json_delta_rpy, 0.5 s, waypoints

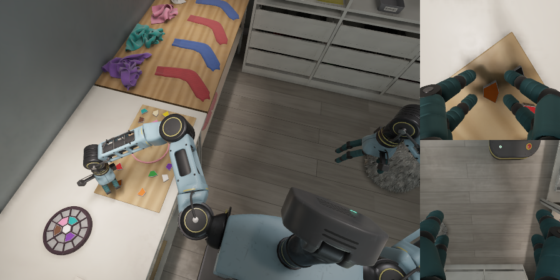R 412 -212 1090, 0 0 -100, 0 100 0, 112, tips 19 -66 131, 19 66 131, -19 66 131, -19 -66 131. L 163 652 838, -9 6 -99, 59 81 0, 34, tips 19 25 131, 19 -25 131, -19 -25 132, -19 26 132. Base. Camera -54 178 1791, 49 12 -86, 28 -96 2

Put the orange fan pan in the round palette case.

{"right": {"position": {"x": -0.4, "y": 0.4, "z": 0.2}, "rotation": {"roll": 0.1, "pitch": -0.1, "yaw": 0.0}}, "left": {"position": {"x": 5.8, "y": -1.3, "z": -13.7}, "rotation": {"roll": -0.2, "pitch": -0.3, "yaw": -0.1}, "index": {"index_x": 0.0, "index_y": -0.1, "index_z": -0.3}, "middle": {"middle_x": 0.0, "middle_y": 0.1, "middle_z": 0.1}, "ring": {"ring_x": 0.0, "ring_y": 0.2, "ring_z": 0.0}}}
